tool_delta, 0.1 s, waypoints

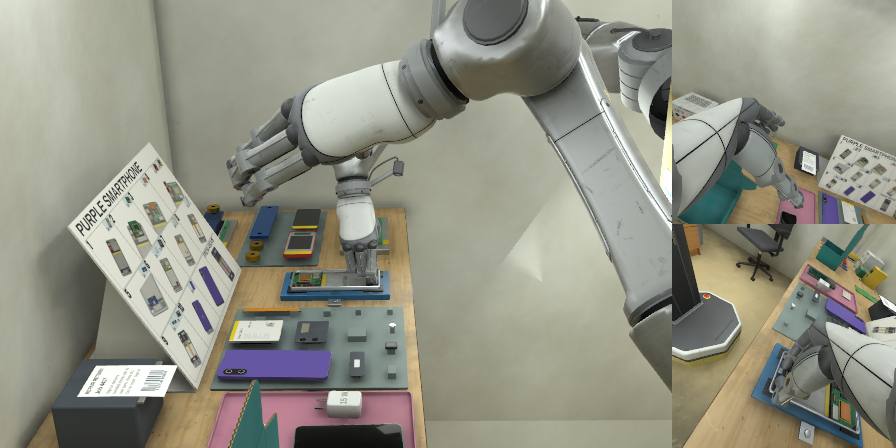R 45 631 1352, 14 98 12, -8 14 -99, 4, tips 17 36 123, 18 66 124, 7 47 80, -10 43 71. L -38 212 721, -33 62 71, 89 -5 46, 104, tips 9 10 133, 25 -112 135, 7 -113 135, -11 -113 131. Base. Camera 653, -1 36 93, 100 4 0

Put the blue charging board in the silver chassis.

R501498489500500500499t500501500i500500500m500500500r500500500 L500500500500500500500 B500500501
